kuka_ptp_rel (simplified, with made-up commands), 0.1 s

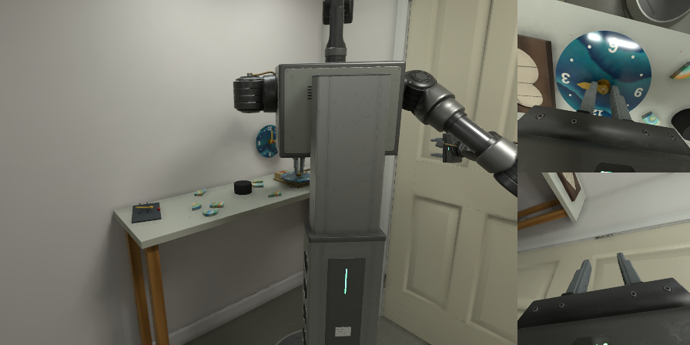R joints -54 25 55 136 -31 6 144, 311 -480 234, 97 16 -17, 17 3 99, 48. L joints 90 -6 -123 59 -61 16 -166, 593 32 73, 0 0 -100, -56 83 0, 24. Torso joints 796. Base. Camera -994 247 504, 96 -1 -26, -1 -100 -2

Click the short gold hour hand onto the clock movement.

L: PTP_REL {A1 0.51, A2 0.23, A3 0.27, A4 0.62, A5 -0.28, A6 0.05, A7 0.21}
